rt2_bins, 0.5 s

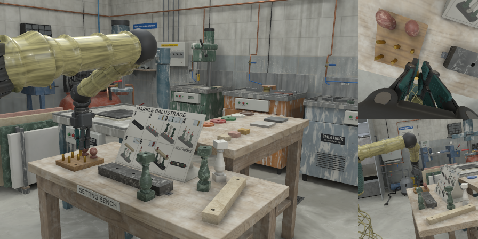R 694 199 874, -1 0 -100, -10 -100 0, 10. Base. Camera -279 -960 1271, 82 54 -19, 55 -83 1

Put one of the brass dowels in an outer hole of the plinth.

0 146 43 149 128 128 128 255 128 128 128
